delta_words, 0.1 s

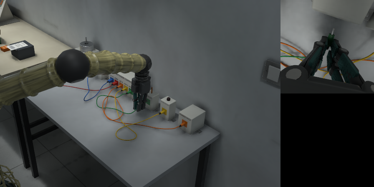R 14 955 1424, -4 100 -5, 68 -1 -74, 11. Base. Camera 1005, 1 53 85, 100 -2 0

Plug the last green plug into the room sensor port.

R right 1 up 1 away 3 tipaway 0 close 11 B500500500
